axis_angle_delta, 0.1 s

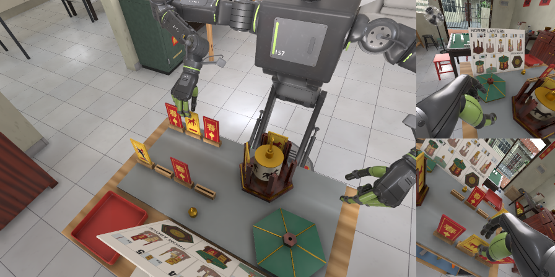R 389 -260 142, 7 1 -100, 100 1 7, 21, tips 15 29 125, 24 65 125, 6 65 125, -10 40 66, -21 39 59. L 469 276 164, 0 -65 -76, -100 0 1, 34, tips 15 -13 124, 15 -80 125, 6 -44 74, -10 -40 66, -21 -39 60. Base. Camera 876 152 732, -53 -37 -76, -50 86 -8

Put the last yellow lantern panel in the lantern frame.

right position: 0.0 -0.1 -1.2; rotation: 0.33 -0.88 -0.35 0.1; gripper: 1.2; thumb: 0.0 0.5 0.0; index: 0.0 -0.5 0.0; middle: 0.0 -0.5 0.0; ring: 0.0 0.0 0.0; little: 0.0 0.0 0.0
left position: 0.0 0.0 0.0; gripper: 3.4; thumb: 0.0 0.0 0.0; index: 0.0 -0.1 0.0; middle: 0.0 0.0 0.1; ring: 0.0 0.0 0.0; little: 0.0 0.0 0.0
base: 0.0 0.0 0.0
